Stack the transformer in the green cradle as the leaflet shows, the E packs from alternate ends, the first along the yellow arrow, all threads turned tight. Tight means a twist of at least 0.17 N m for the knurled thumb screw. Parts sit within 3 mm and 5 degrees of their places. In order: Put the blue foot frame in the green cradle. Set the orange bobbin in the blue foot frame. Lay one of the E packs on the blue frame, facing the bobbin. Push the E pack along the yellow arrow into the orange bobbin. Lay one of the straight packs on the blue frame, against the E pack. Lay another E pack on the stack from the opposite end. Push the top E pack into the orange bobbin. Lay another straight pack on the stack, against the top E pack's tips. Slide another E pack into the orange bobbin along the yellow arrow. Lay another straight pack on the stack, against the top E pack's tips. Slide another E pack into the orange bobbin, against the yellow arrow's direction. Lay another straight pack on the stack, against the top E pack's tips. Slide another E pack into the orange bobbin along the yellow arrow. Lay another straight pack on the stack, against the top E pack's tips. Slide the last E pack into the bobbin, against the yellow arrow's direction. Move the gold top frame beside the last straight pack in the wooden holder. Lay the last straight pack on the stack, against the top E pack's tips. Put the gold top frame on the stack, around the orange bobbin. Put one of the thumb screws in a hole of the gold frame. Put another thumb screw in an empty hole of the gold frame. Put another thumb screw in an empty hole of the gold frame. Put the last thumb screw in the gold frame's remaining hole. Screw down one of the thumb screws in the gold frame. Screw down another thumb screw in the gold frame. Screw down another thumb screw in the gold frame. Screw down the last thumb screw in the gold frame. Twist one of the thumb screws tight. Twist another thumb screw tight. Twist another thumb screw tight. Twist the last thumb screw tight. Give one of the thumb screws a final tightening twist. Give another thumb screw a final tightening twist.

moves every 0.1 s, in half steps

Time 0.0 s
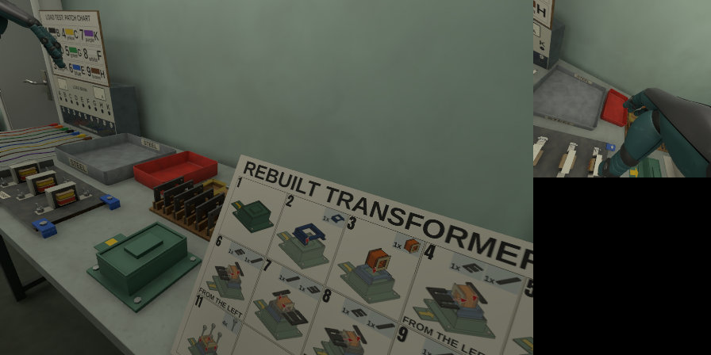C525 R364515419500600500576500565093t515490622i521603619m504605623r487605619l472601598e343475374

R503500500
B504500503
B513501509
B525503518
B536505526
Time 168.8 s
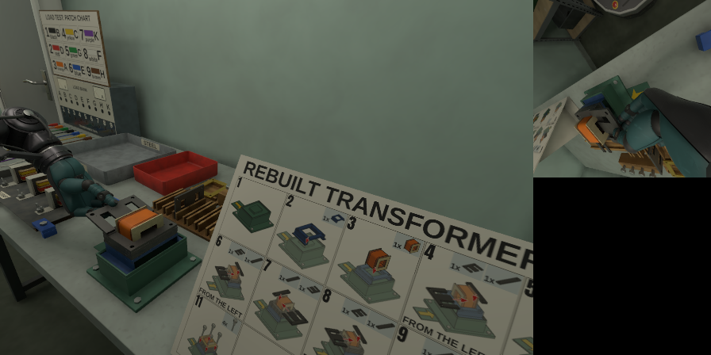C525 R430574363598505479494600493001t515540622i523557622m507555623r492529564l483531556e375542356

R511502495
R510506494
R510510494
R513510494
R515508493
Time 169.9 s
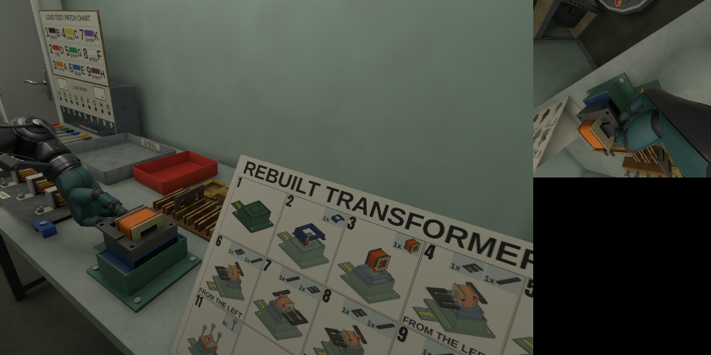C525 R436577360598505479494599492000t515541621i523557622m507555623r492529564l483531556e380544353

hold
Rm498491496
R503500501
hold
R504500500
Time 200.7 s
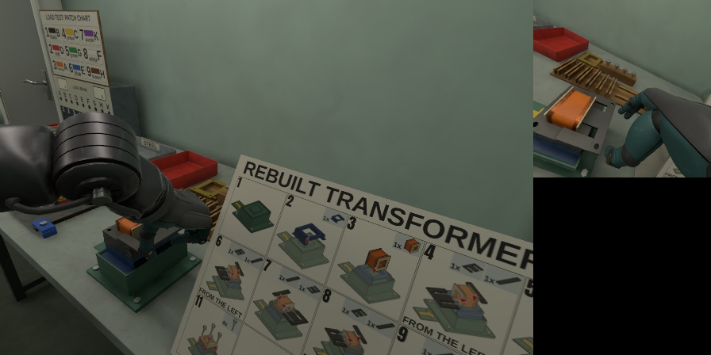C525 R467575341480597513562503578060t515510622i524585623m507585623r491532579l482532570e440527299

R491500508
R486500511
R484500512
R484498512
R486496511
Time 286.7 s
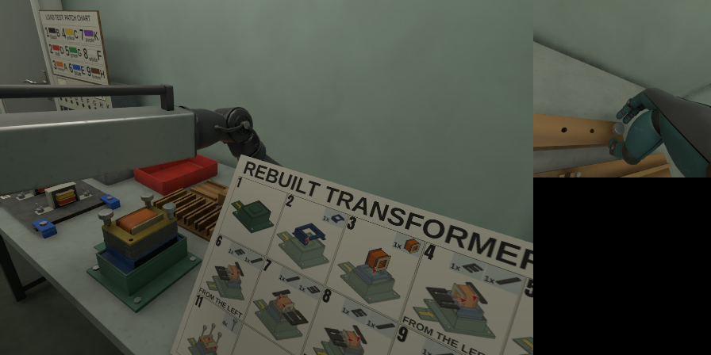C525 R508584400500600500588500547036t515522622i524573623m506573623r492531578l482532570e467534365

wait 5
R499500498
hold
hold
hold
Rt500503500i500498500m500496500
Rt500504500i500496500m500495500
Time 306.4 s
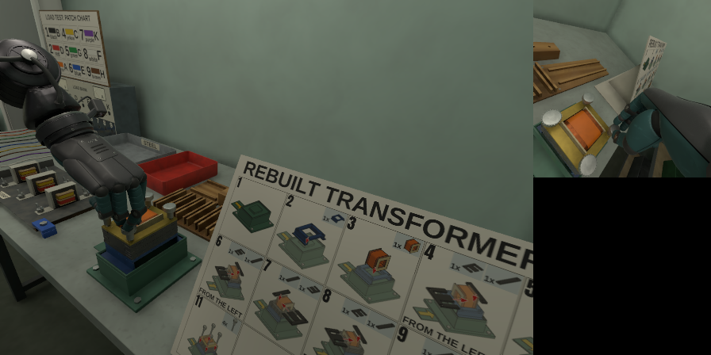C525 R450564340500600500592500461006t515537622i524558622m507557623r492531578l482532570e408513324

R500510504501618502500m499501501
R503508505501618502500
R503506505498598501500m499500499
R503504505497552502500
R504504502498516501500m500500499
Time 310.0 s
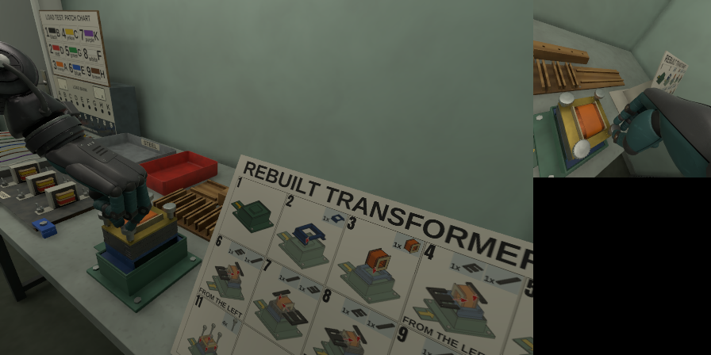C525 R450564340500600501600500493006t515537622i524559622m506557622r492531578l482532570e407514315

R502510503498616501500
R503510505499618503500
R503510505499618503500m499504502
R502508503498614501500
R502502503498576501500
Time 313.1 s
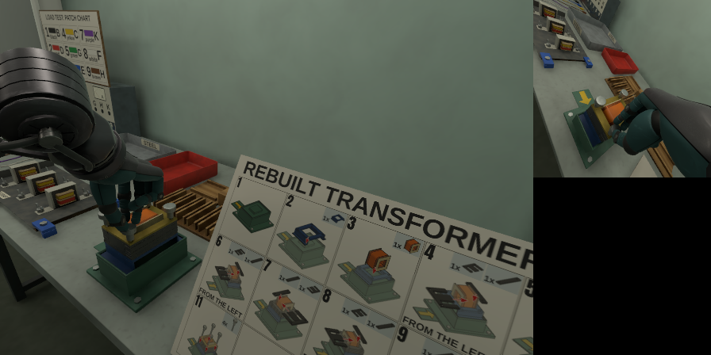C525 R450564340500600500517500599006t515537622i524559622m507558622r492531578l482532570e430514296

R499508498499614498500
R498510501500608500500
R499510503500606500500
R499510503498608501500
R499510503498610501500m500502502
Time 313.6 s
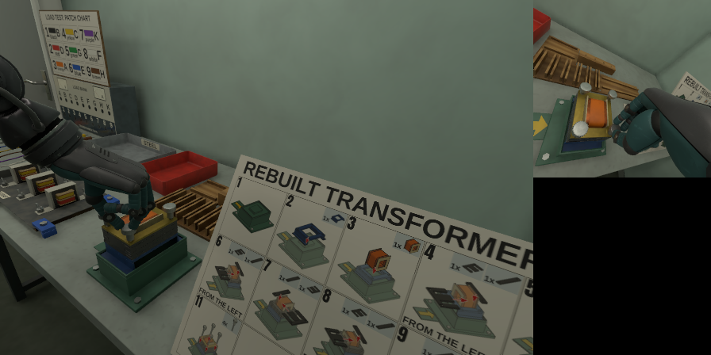C525 R450564340499600500594501535005t515537622i524559622m506557622r492531578l482532570e409514307

R500510504498614501500
R502510503498616501500m501503502
R502510503498616501500m501504502
R500510504498616501500
R500510504498616501500m500505502
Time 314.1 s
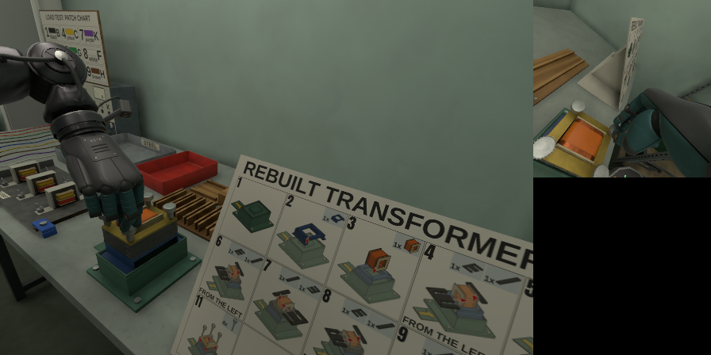C525 R450564340500600500574501433005t515537622i524559622m506556622r492531578l482532570e413514335

R503506505498598501500m500505502
R502500503499552503500m500506502
R501496502501496502500
R500498500500440500500
R499498498500400500500m500499500
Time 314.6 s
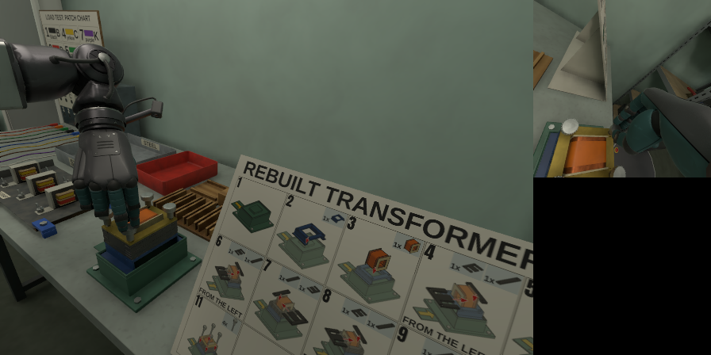C525 R450564341499600500556501417008t515537622i524559622m506562624r492531578l482532570e418513340

R499498498500386500500m500497499
R499500498502384499500
R501500497502384499500m500498499
R501500497502386499500
R502498499503388498500
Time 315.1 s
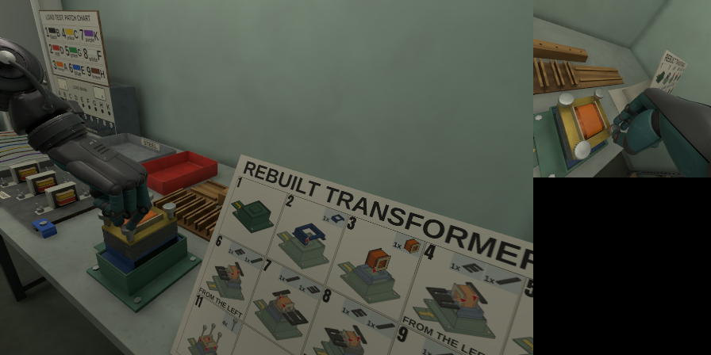C525 R450564340499600499599502512006t515537622i524559622m506559623r492531578l482532570e408513314

R502498499503390498500
R503500498502390499500
R504500500503390501500
R506498501503388501500
R506498501503386501500
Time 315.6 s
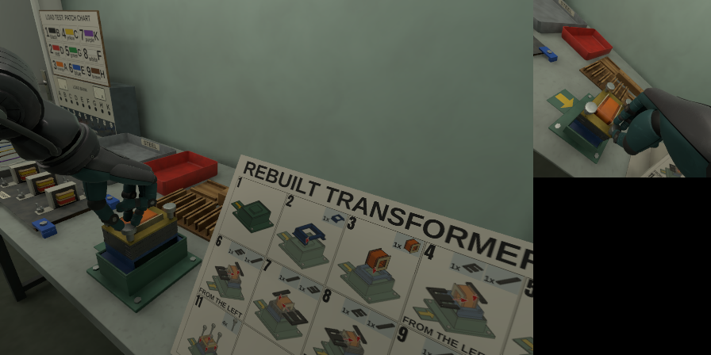C525 R450564340500600499538501592006t515537622i524559622m506559623r492531578l482532570e423513297

R506500501503384501500
R506500501501394502500
R504506500502438503500
R503510501502490503500
R498508501499550503500
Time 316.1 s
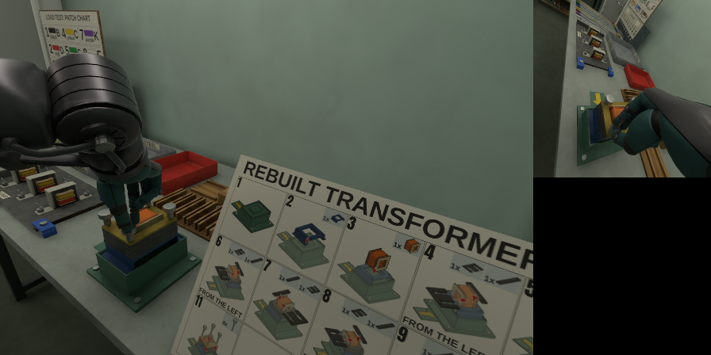C525 R451564340501600501471499596006t515537622i524559622m506559623r492531578l482532570e441514299

R498506501498596501500m500499500
R498506501498614501500
R498504501500614500500
R498504501500610500500
R498506501499608498500m500498500
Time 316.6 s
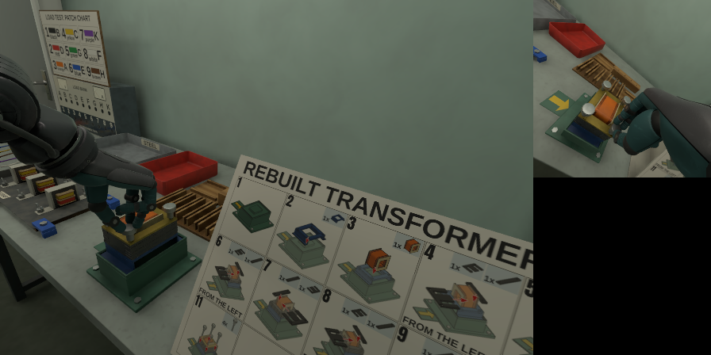C525 R450565339499600500564501577007t514537622i524559622m506560623r492531578l482532570e417514299

R499506503499608498500t501499501i499499500m500497499
R499504506499610498500
R500506504499612498500
R502506503500614500500m499496499
R503504505498616501500
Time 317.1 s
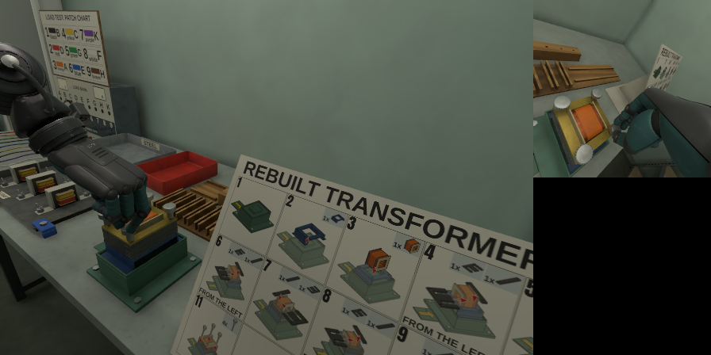C525 R450565340499600501598501482006t515537622i523558622m506559623r492531578l482532570e407514320

R503504505497616499500
R503506505497616499500i501500500m500497499
R503506505498614501500
R503504505498578501500i501501500
R502504503497530502500t502500500m500498499
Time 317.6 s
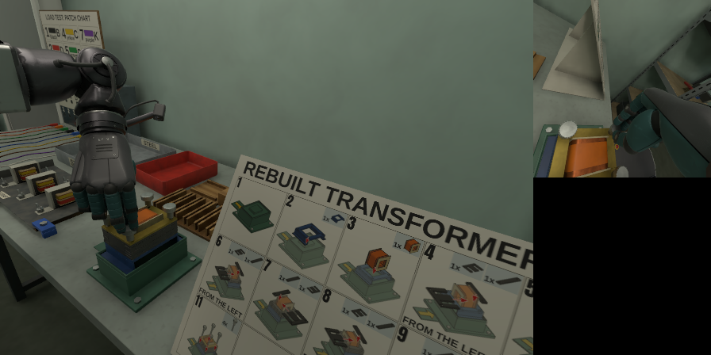C525 R450565340500600501540501408006t514537622i524557622m506558623r492531578l482532570e421514343

hold
hold
R504504502
R504502502t502500499
R504496502m501498499
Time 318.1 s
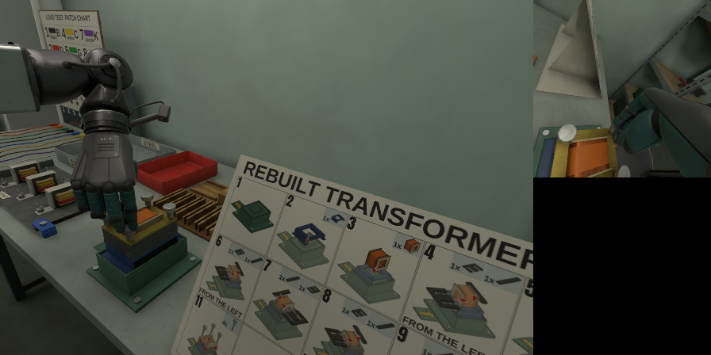C525 R450565340499600500537500407006t515536622i524558622m506558623r492531578l482532570e422514344

R502492503502482499500i499500500
R501494502502438499500t500501500
R500498500500400500500t499500501m500498499
R499498498500386500500m499501501
R499498498502384499500t499500500i501500500m499502501
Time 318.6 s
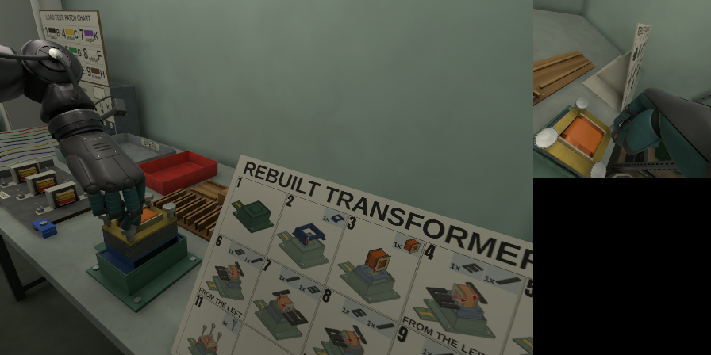C525 R450564340499600500586501449005t516537622i523558622m507556622r492531578l482532570e411513331

R499500498502384499500
R501500497502386499500m500501500
R502500499502388499500
R503500498503390498500
R503500498504390500500
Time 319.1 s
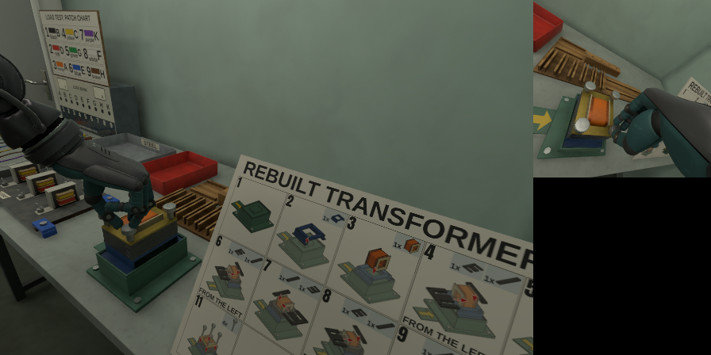C525 R450564340499600499580501561006t515537622i524558622m506558623r492531578l482532570e411513304

R503498498503390501500
R504498500502388499500
R506500501503386501500
R506500501501384502500
R506500501501394502500
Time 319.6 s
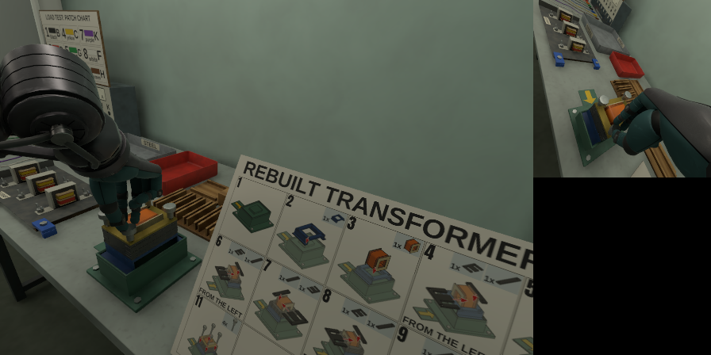C525 R450564339502600499485501599006t515537622i524558622m506558623r492531578l482532570e434513297

R506506501502438503500
R503510501502490503500
R498508501499550503500
R497508499498596501500
R499508498498614501500m500501501
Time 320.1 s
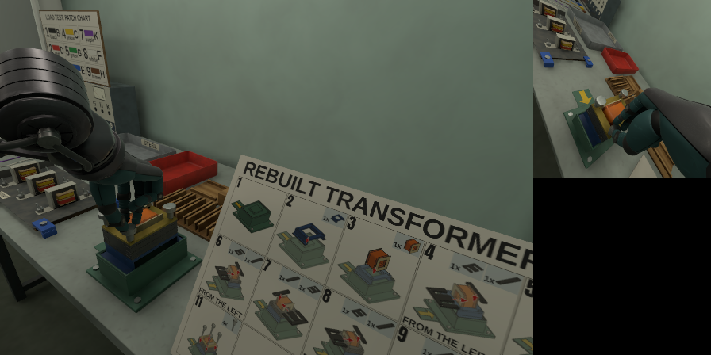C525 R450564340500600500517500599006t515537622i524558622m506558622r492531578l482532570e432514297

R499508498498616501500
R498510501500610500500m500500501
R498510501500606500500
R499510503498608501500
R499510503498610501500m500500501
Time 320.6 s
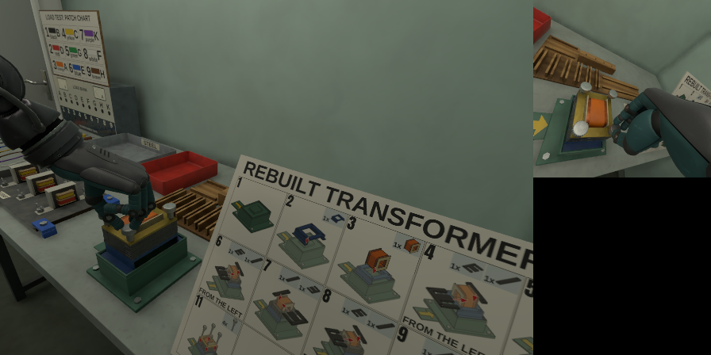C525 R450564340499600500594501535006t515537622i524558622m506558622r492531578l482532570e410514305

R500510504498612501500
R502510503498614501500
R502510503498616501500
R500510504498618501500m500501502
R500508504498618501500
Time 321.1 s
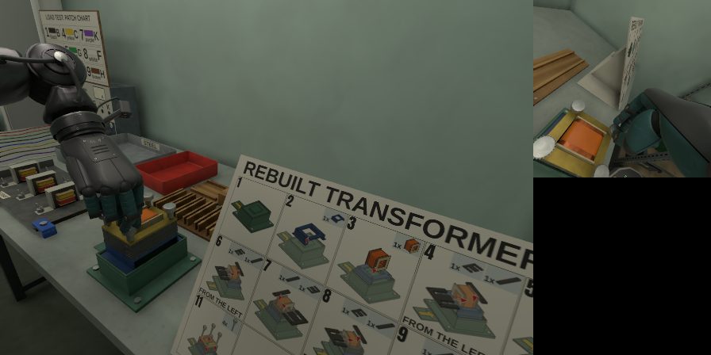C525 R450564340500600501574500433005t515537622i524558622m506557622r492531578l482532570e411514332

R503508505499612503500
R503504505499576503500m500502502
R502498503m500503502
R501498502500468500500
R500498500500414500500m500501500
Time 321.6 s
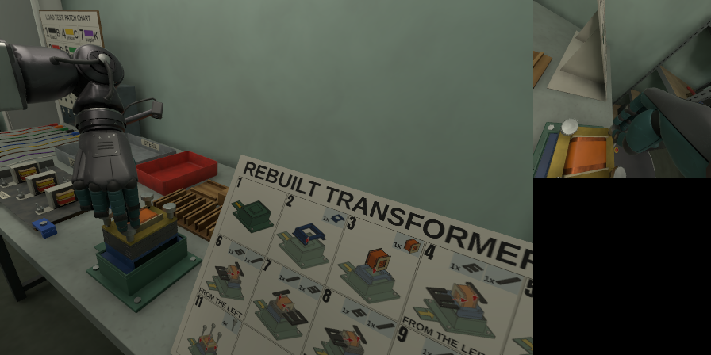C525 R450564341499600500556501417006t515537622i524558622m506559625r492531578l482532570e419513342

R499498498500390500500m500500499
R499500498500386500500m500499498
R500500500502384499500
R500500500502384499500
R501500497502386499500
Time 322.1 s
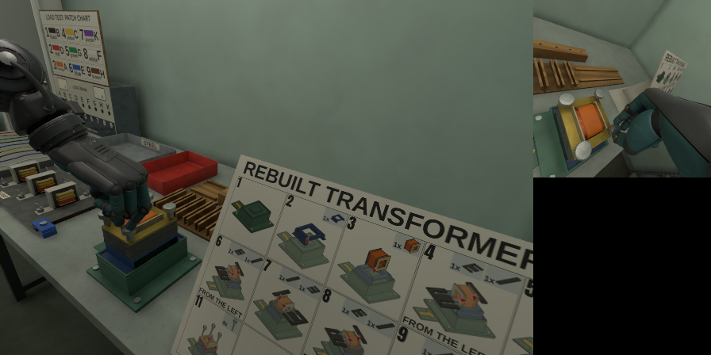C525 R449564340499600498599502512006t515537622i524558622m506558623r492531578l482532570e407513317

R501498497503388498500
R503498498504390500500
R506500499503392501500
R506500499503390501500
R504498500503386501500
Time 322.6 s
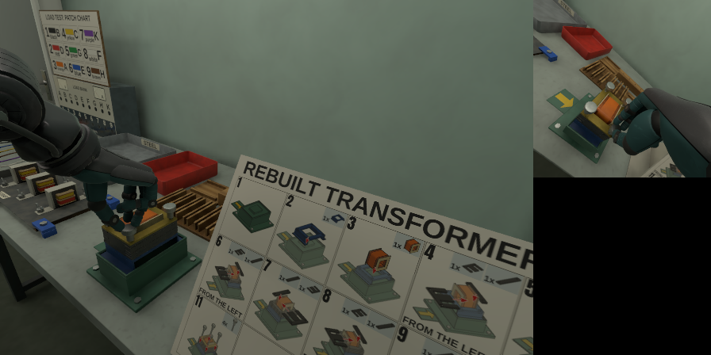C525 R450564339500600499538501592006t515537622i524558622m506558623r492531578l482532570e421513298

R506498501503384501500
R506498501503384501500
R504498502503414501500
R504498502502462503500
R501500502
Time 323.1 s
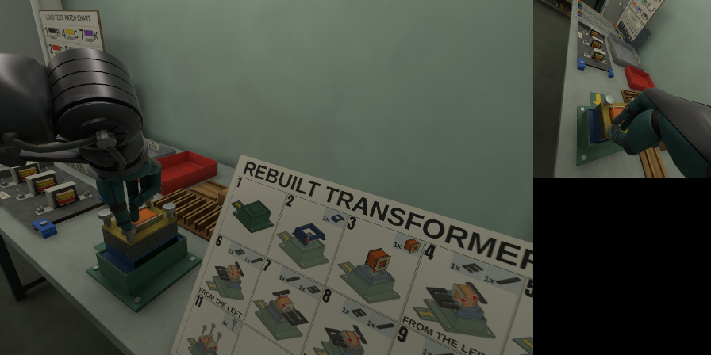C525 R451563340500600501468499595006t515537622i524558622m506558623r492531578l482532570e442513299

hold
hold
R503504501
R502512499
R500512500499530498500
R500508500497578499500
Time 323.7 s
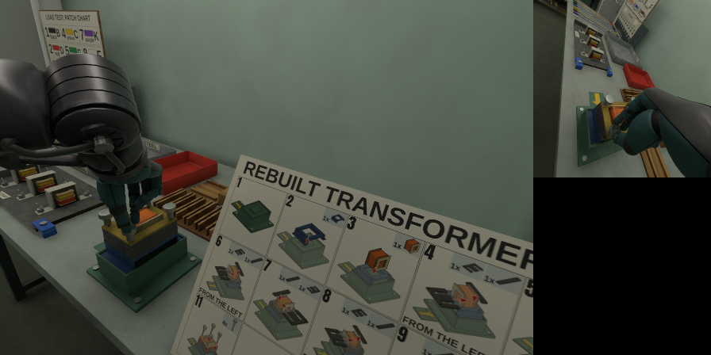C525 R450564340500600501477499597005t515537622i524558622m506557622r492531578l482532570e440514299

R498508501498606501500m500501501
R498508501500614500500
R499508498500614500500m500501502
R498508501500610500500
R498510501498606501500m500501502
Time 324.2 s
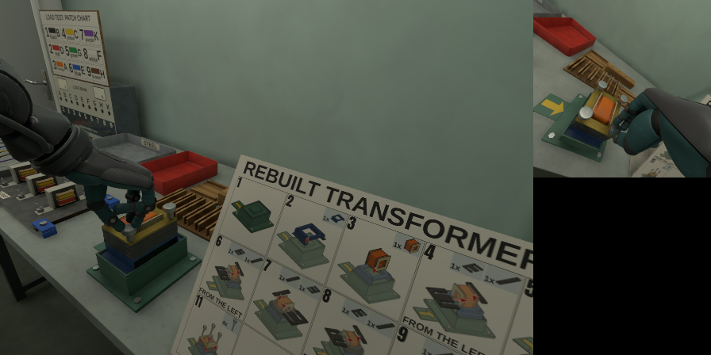C525 R450564340500600500572500569006t515537622i524558622m506558622r492531578l482532570e415514300

R499510503498606501500
R499510503498610501500
R500510504498614501500
R500510504498616501500
R500510504498616501500m500503502
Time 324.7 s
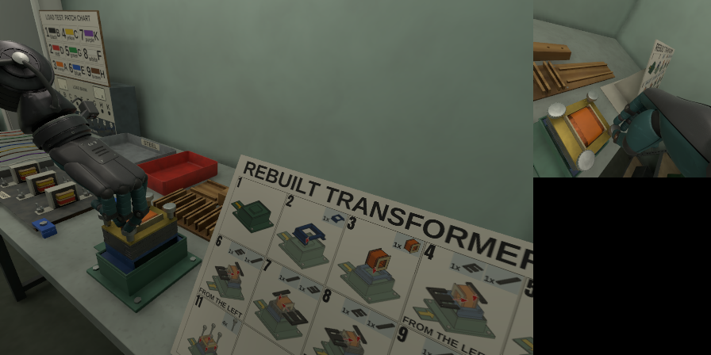C525 R450564340499600501596501471005t515537622i524558622m506557622r492531578l482532570e408514324

R502510503498616501500
R502510503498616501500
R502506503498598501500m501505502
R500500504499552503500
R500496504499498503500
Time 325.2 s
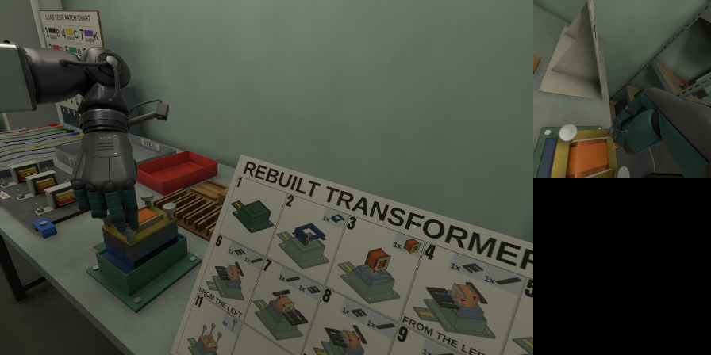C525 R450564340500600500538500408006t515537622i524558622m507558623r492531578l482532570e422514344

R500498500500440500500m500504501
R501498497500400500500m500501500
R499498498500386500500m499498499
R500500500502384499500
R499500498502384499500m500497499
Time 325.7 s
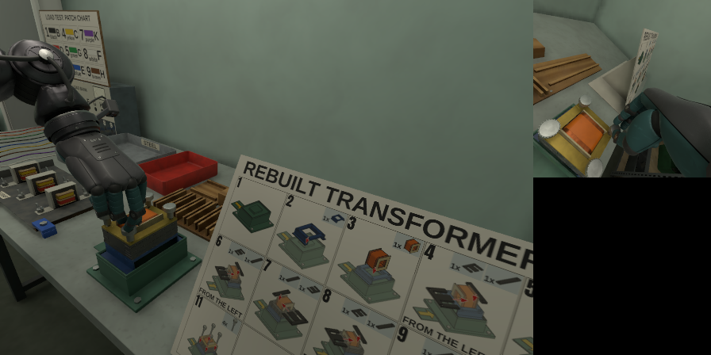C525 R450564340499600499595501468007t515537622i524558622m506560624r492531578l482532570e409513325

R501500497502384499500
R501500497502388499500
R502498499503390498500
R503498498504390500500
R505500497503390501500
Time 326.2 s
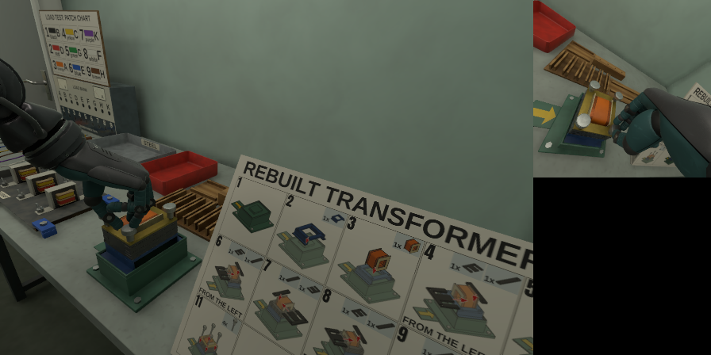C525 R450564340499600499573501568006t515537622i524558622m507558623r492531578l482532570e414513301

R504500500503388501500
R506498501503386501500
R506498501503384501500
R504500502503394501500
R504506502501438502500
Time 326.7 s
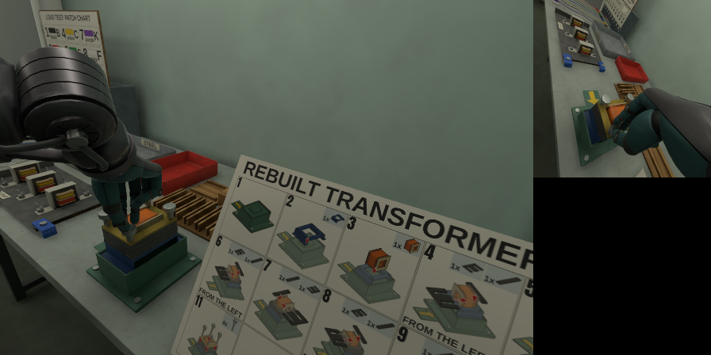C525 R450564339501600500476500597006t515537622i524558622m507558623r492531578l482532570e439513299

R503512501499490503500
R500510500499550503500
R499508498499596503500
R499508498498614501500
R500510500498614501500m499501501
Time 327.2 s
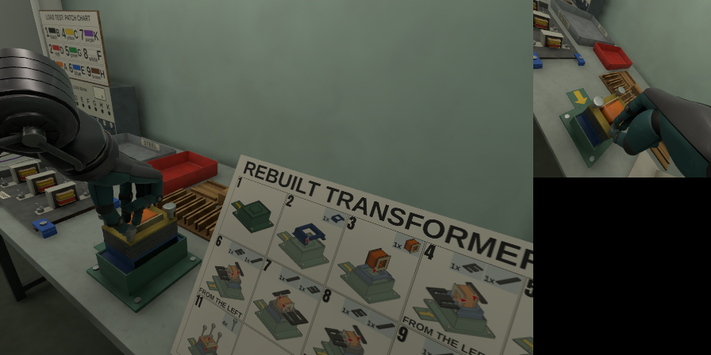C525 R450564340500600500528500596006t515537622i524558622m507558622r492531578l482532570e427514296

R498510501500610500500
R498510501500608500500
R499510503498608501500
R499510503498610501500
R502510503498612501500m500501502
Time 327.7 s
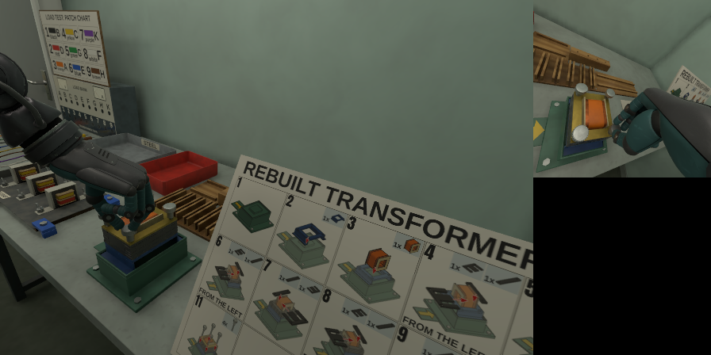C525 R450565340499600500597501525006t515537622i524558622m506557622r492531578l482532570e408514310

R502510503498614501500
R502508503498616501500m501503502
R500510504498616501500
R502510503498616501500m501504502
R503508505498614501500
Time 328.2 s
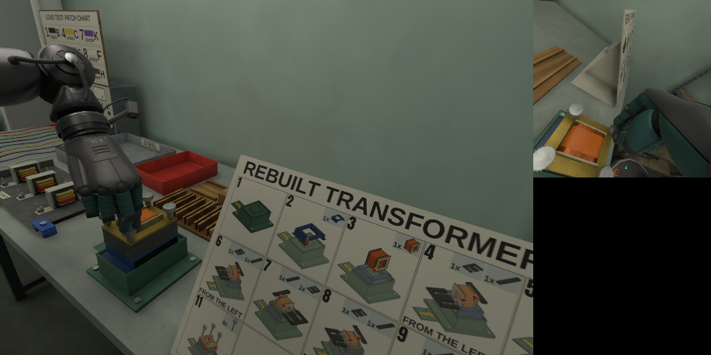C525 R450565340500600501574501433005t515537622i524558622m506556622r492531578l482532570e415514337

R503508505498578501500m500505502
R502508503499530503500m500505502
Rm500504502
hold
Rm500505503
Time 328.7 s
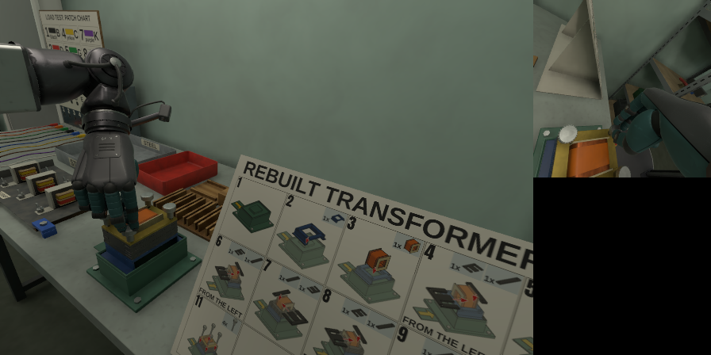C525 R450565340499600500537500407005t515537622i524558622m507557622r492531578l482532570e422514344

R499506503
R499500503
R500496500500480500500
R500498500502434499500
R500500500502398499500m500500499
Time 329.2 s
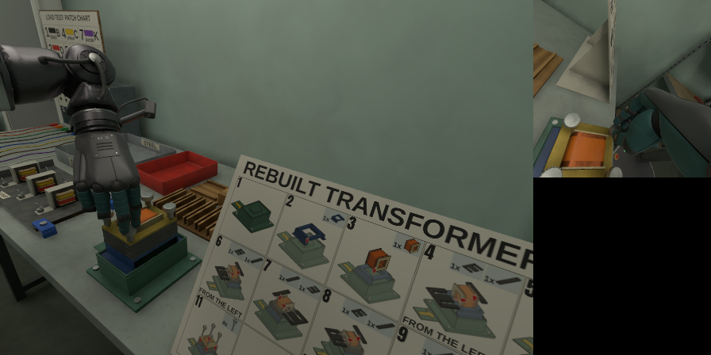C525 R450564341499600500566501425008t515537622i524558622m507562625r492531578l482532570e417513340

R499500498500386500500m500497498
R499498498502384499500
R499498498502384499500
R501500497502386499500m500499499
R502500499503388498500
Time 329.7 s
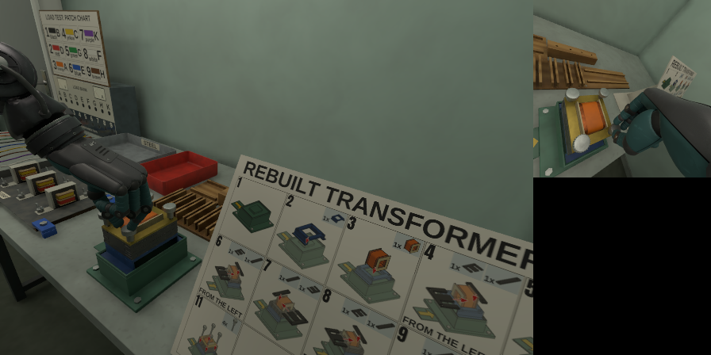C525 R449564340499600498597502525006t515537622i524558622m507559623r492531578l482532570e408513313

R503500498503390498500m500499500
R503500498503394501500
R504498500503394501500
R506498501503390501500
R506500501503386501500
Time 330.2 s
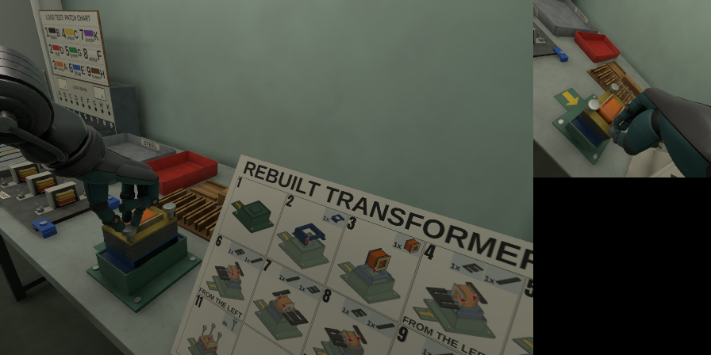C525 R450564339501600499527501596006t515537622i524558622m507558623r492531578l482532570e423513297

R506498501503386501500
R506500501502396503500
R506506501502438503500
R503510501501490502500
R498510501499550503500
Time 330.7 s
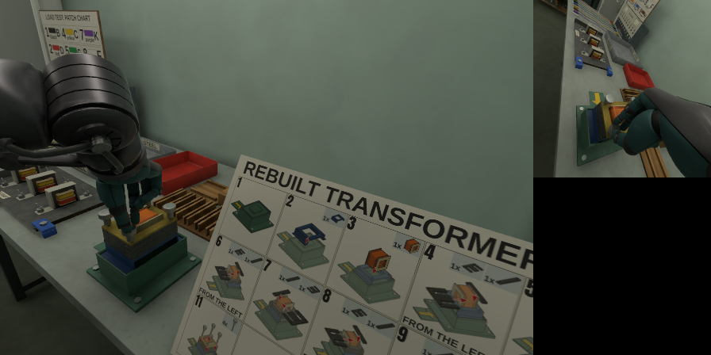C525 R451564340501600501476499597005t515537622i524558622m506557622r492531578l482532570e441514299

R498510501499596503500
R499508498498614501500m500502501
R499508498498616501500
R500510500498610501500
R501510502500606500500
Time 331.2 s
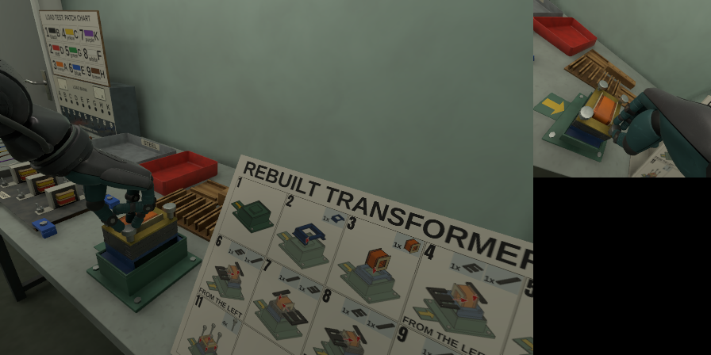C525 R450565340500600500572500570006t515537622i524558622m507559622r492531578l482532570e417514299

R499510503500608500500
R499510503498610501500m499500501
R501510502498614501500
R503510501498616501500m499499501
R504510502498616501500
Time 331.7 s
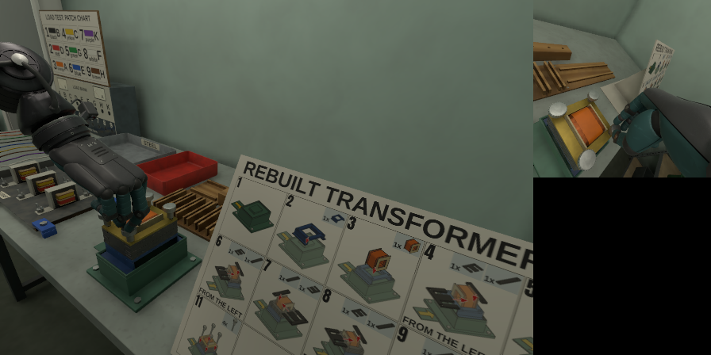C525 R450565340500600501596500472005t515537622i524558622m506557622r492531578l482532570e407514321

R502510503498618501500
R501510502499618503500
R501510502499614503500m500502502
R499504503498578504500
R499498503498530504500m500503502
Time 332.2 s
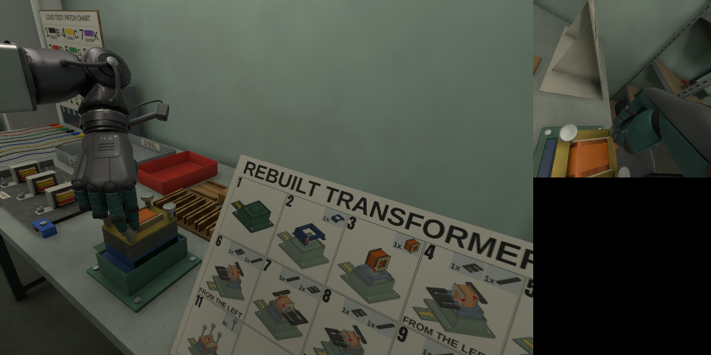C525 R450564340500600500538500408006t515537622i524558622m506557623r492531578l482532570e421514343

R498496501
R500498500m500502501
R503500501500502500500m500500499
Rm500499499
R501500502500498500500t500499500i500501500m500500499
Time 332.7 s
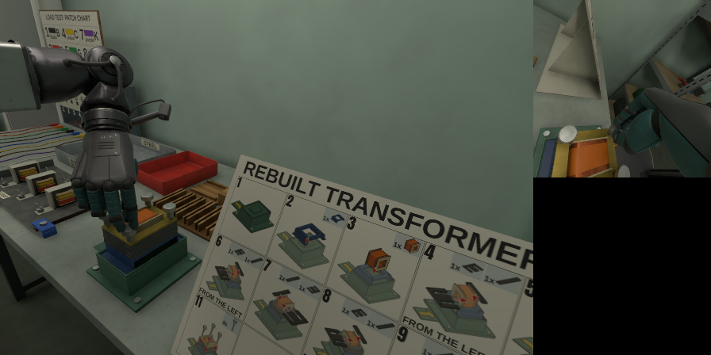C525 R450564340499600500537500407006t515537622i524558622m506559623r492531578l482532570e422514344

R501500502500480500500t500496501i500504501m500504500
R502500499500458500500t500492500i500508501m500507500
R501500497500430500500t500490500i500511501m500510500
R502498499500406500500t500491500i500509501m500508500
R502498499502394499500i500506500
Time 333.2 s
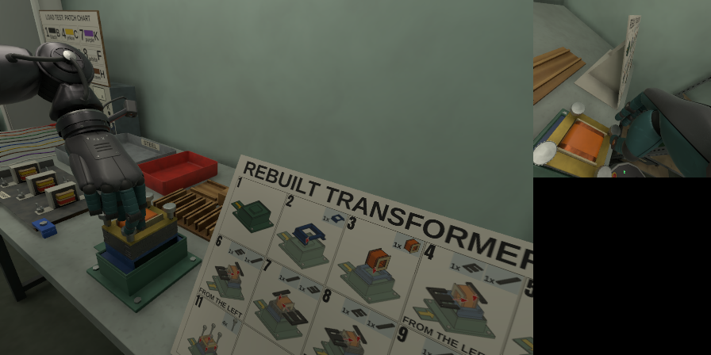C525 R450564340499600499584501446027t515527622i524569624m506569623r492531578l482532570e413513334

R501498497502390499500i500502500
R499500498502390499500
R502500499502392499500i500500499
R502504499502406499500
R503510498502426499500
